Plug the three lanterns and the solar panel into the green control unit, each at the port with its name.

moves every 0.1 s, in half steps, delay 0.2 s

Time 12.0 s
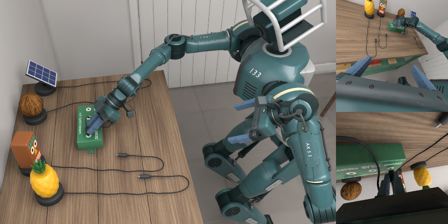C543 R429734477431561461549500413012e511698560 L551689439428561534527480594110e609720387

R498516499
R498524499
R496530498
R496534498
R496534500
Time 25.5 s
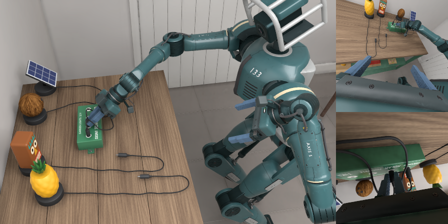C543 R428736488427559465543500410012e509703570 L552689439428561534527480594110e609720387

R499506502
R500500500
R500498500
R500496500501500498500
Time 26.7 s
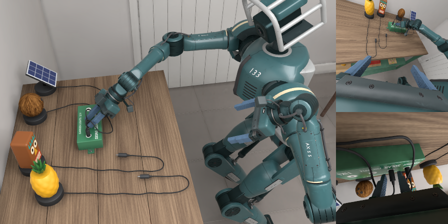C543 R428735488428560465543500410029e509702570 L551689439428561534527480594110e609720387

R523494507485512494500
R531486504471524486500
R532482500459536479500
R530476495452542476500
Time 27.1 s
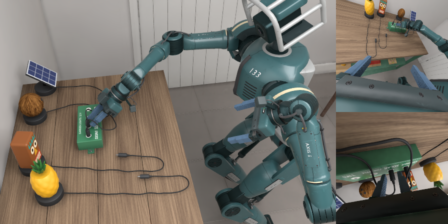C543 R431735489428560465538491408029e509702573 L551689439428561534527480594110e609720387

R524474495448544474500
R520472493446546473500
R519470491446546473500e501518492
R522466488446544473500e500518485
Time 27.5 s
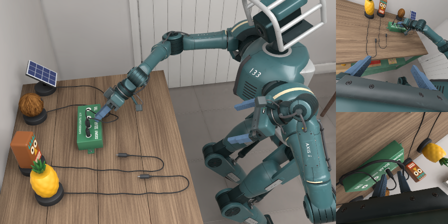C543 R437729488428560465504454411029e509704575 L551689439428561534527480594110e609720387

R522462489448544474500
R523452490447546476500
R526442494447546476500
R531428498448544474500
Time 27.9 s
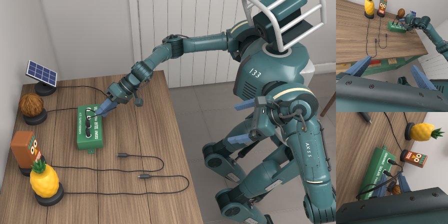C543 R441722486428561465467427440029e509707573 L551689439428561534527480594110e609720387

R532420502453538476500
R526430504467528484500
R517452505480516490500
R507476503491508496500
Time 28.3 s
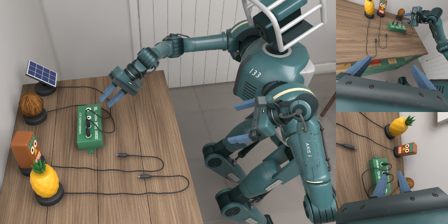C543 R448706486428560465442421482029e509705570 L551689439428561534527480594110e609720387

hold
R500500500
hold
R501500503501500498504
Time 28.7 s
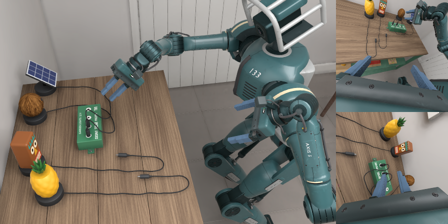C543 R449702486428560465439421490029e509702570 L551689439428561534527480594110e609720387

R504500517497504497500
R509498536493508495515
R515496569486514492500
R521494595479520487515e504528573
R526494615476524484500e510532582
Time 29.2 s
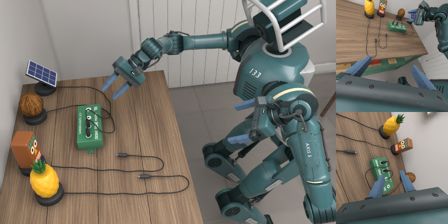C543 R451701492428561466437423495045e509703573 L551689439428561534527480594110e609720387

R529496618476524484516
R528496620476526484500
R528498620477526482516
R528500620477526482500
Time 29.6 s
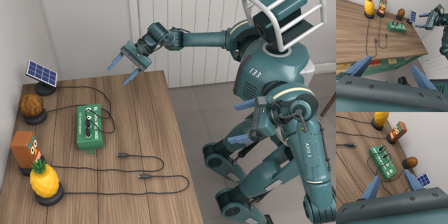C543 R457700515429563467430431520070e511709590 L551689439428561534527479594110e609720387

R528502620476528484516
R528502620476528484500
R528502620476528484515e549520576
R527504617478526485500
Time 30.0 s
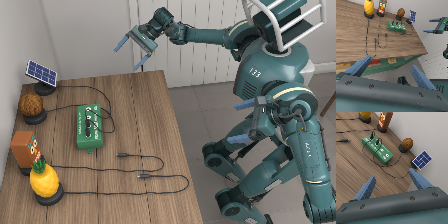C543 R463700541431565470429446545095e518714608 L551689439428561534527479594110e609720387

R527506608480524485506
R520504582485520489500
R514502551490512492500
R505502524495506496500
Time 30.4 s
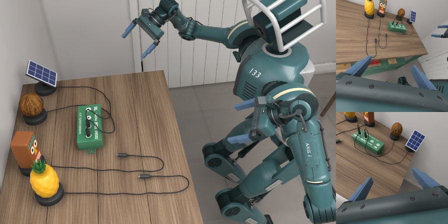C543 R468701564432568472434462565110e529717624 L551689439428561534527479594110e609720387

hold
hold
hold
hold
L498498499502498501500
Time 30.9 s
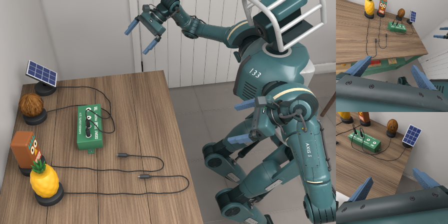C543 R469701569433569472436465569110e534718629 L551689439428561534527480594110e609720387

L492496499506496500500
L487494499510494502500
L483492499514490502500
L477488499518486503500
L471484497522484505500e488506502
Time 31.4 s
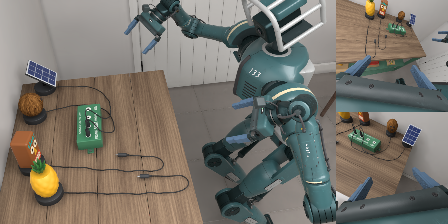C543 R469701569433569472436465569110e534717629 L549688439427558535524475594110e609720387

L467482495528484505500
L464478494532482507500
L460478492536478506500e492512503
L456474491538478507500e488514504
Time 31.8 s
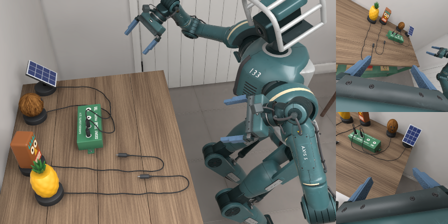C543 R469701569433569472436465569110e534717629 L543684438421550536514458590110e608721387

L453470489542478509500e488514504
L451468487546476510500e485516505
L450466486549478512500e485520505
L448464485553480513500e484518507
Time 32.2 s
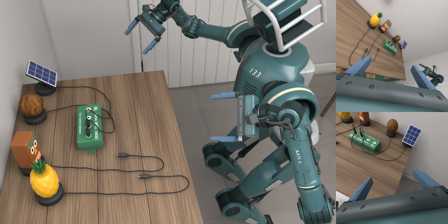C543 R469701569433569472436465569110e534717629 L533678436413535534503434575110e606723388

L449462483557480515500e484518508
L450462484559482515500e484520508
L450460486559486515500e480518507
L451460487560492518500
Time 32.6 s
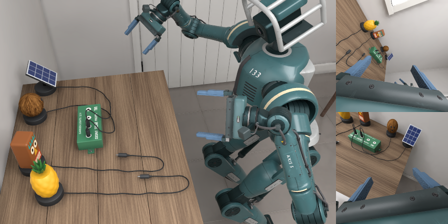C543 R469701569433569472436465569110e534717629 L522671432406514530501410544110e603727389

L456460491561496521500
L461460495561500521500e477520510
L464460503558504522500e477514508
L468462509557510524500e477516510
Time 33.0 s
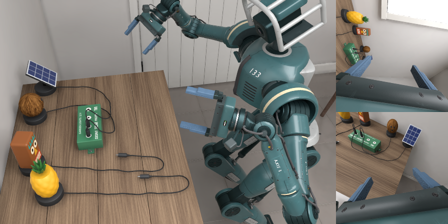C543 R469701569433569472436465569110e534717629 L512662430404488525512401501110e598731391

L473466517555518523500e473520513
L480468528553526524500e471518514
L486470540548532524500e471516514
L494476552543540522500e470516516
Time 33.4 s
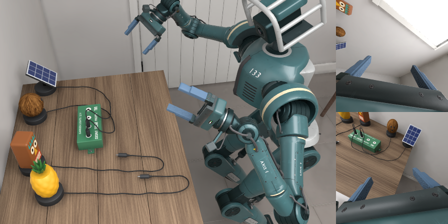C543 R469701569433569472436465569110e534717629 L505654432410462524526412460110e593734393

L502482564537546520500e470514516
L504488569524542521500e471510512
L500498558501524524500e478502506
L493506538476498527500e489494500
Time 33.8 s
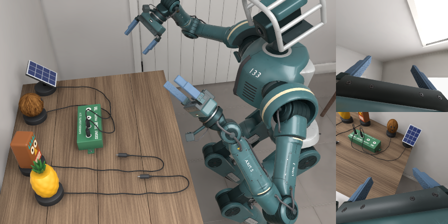C543 R469701569433569472436465569110e534717629 L504649444427440533522433429110e586738396

L486514529460482529500e496490494
L487520536455482531500e493486495
L494524556455494531500e484488498
L504530580454506528500e475488503
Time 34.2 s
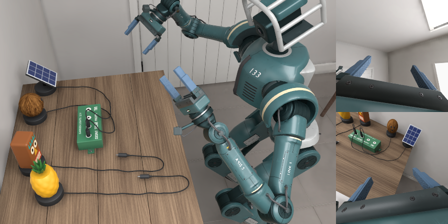C543 R469701569433569472436465569110e534717629 L502651453439434544537427443110e582737397

L506542596450514523500e467488506
L505556597447516519500e467486506
L499574592444514516500e467486506
L493588586442512511500e466484508
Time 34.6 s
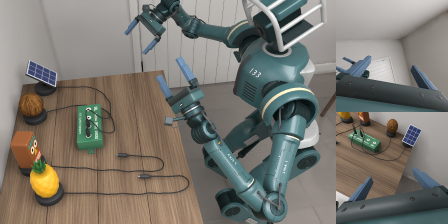C543 R469701569433569472436465569110e534717629 L502658470454443568551420467110e577735397

L488602575438510505500e469482507
L483610562436508502500e472480504
L477616547437504500500e472480506
L469616533436500497500e472480506
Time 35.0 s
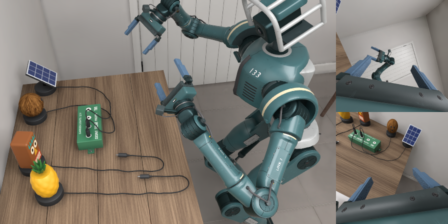C543 R469701569433569472436465569110e534717629 L501677488464475590555416499110e570732399

L465616516437494496500e474478505
L463612500440490495500e476478505
L460606486442488493500e476480505
L458596472444484494500e478480506
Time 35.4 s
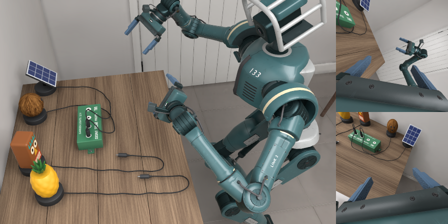C543 R469701569433569472436465569110e534717629 L494701494463518591553423537110e565728400

L458588461446482495500e477478508
L459576453448480496500e480478507
L461566447451478497500e479480509
L463554444456478497500
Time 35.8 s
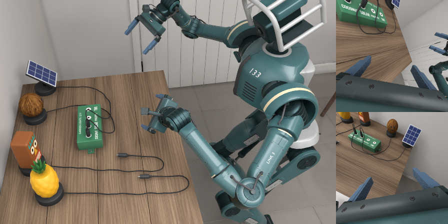C543 R469701569433569472436465569110e534717629 L485722488455553572543443570110e560724402

L465544442460478498500
L469532444463478500500
L473524445467478502500
L475518446471480503500
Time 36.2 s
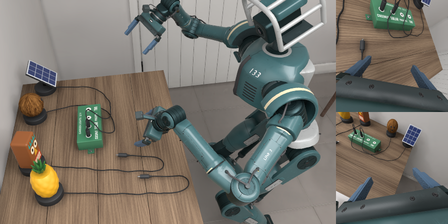C543 R469701569433569472436465569110e534717629 L477733477447573543530468590110e556720403

L479512450473482502500
L483508456478482502500
L485504463481484503500
L489502469484488502500
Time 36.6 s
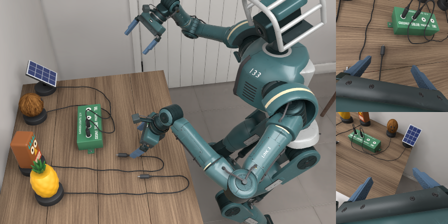C543 R469701569433569472436465569110e534717629 L472736466441579519516488598110e554717404

L492500477488492502500
L493498484492494503500
L497500490495496502500
hold
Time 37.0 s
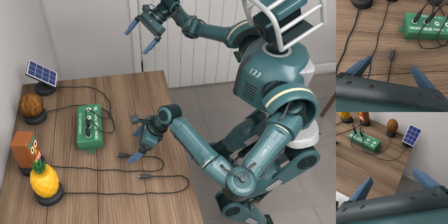C543 R469701569433569472436465569110e534717629 L470737460439579506508498600110e553716404

hold
L492504503500500500460
L483510504501500498460
L475518507501500498460
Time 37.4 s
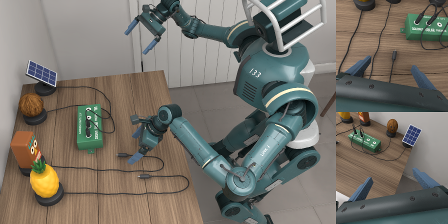C543 R469701569433569472436465569110e534717629 L470737459438578504507500600110e553716404

L473524508500500500460
L471528508500500500460
L474528506500500500460
L478528506500500500460
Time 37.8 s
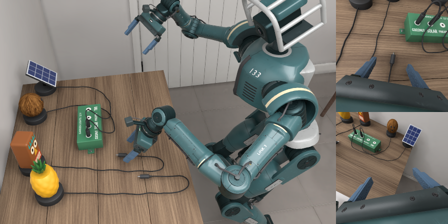C543 R469701569433569472436465569110e534717629 L464741461439579504507500600079e550717407

L486524503500500500462
L491518501
L496510500
L497506501
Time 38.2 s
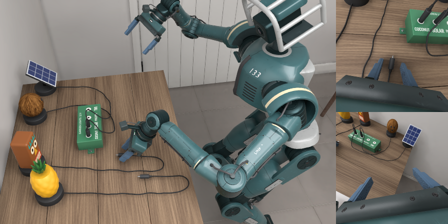C543 R469701569433569472436465569110e534717629 L460746462439579504507500600043e548719410

hold
hold
L500502500500500500473
hold
hold
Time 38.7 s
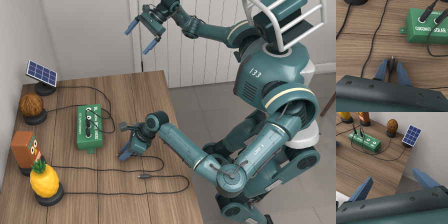C543 R469701569433569472436465569110e534717629 L460747462439579504507500600027e548720410

hold
hold
hold
hold
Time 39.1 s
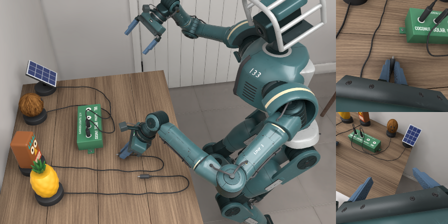C543 R469701569433569472436465569110e534717629 L460747462439579505507499600013e548720410

hold
L498486499493508501500
L497468503486518503500
L495446513474534505500
L493436523465548505500
L488434530458556507500
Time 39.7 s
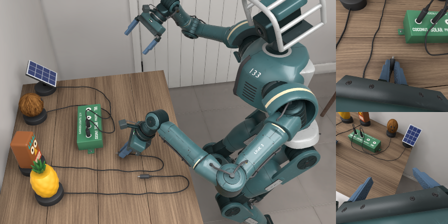C543 R469701569433569472436465569110e534717629 L459744462438579504513505599013e548718410

L486440533456560508500
L487448536455560510500
L486454535454560511500
L485458537452558511500
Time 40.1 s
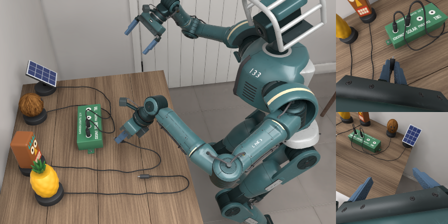C543 R469701569433569472436465569110e534717629 L457731468436577506547534582013e543709413

L484460539452558511500
L486466540452558511500
L486470540452556511500
L484474539452556511500
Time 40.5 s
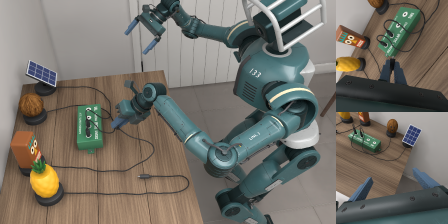C543 R469701569433569472436465569110e534717629 L454722476432573507570560539013e539702417

L483476541452556513500
L484480539450556512500
L486486540450554512500
L483490541449554514500
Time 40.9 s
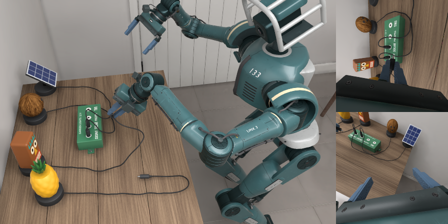C543 R469701569433569472436465569110e534717629 L451716484429570510569571486013e536696422

L482494543449554514500
L481498542449554514500
L478504543446552515500
L472508542446552515500
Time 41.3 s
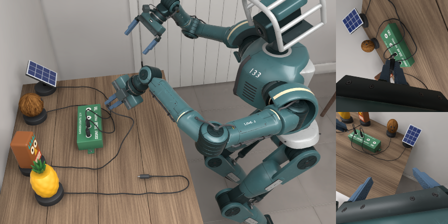C543 R469701569433569472436465569110e534717629 L448714493427567512546562436013e534691428

L466516546446552515500
L454528548448552515500
L443538550448548515500
L432548545458538513500
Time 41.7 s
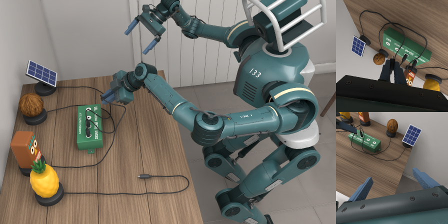C543 R469701569433569472436465569110e534717629 L442715502424564514510533406013e530688436

L428550538472526510500
L443542522487514505500
L465526512495506502500
L483512504
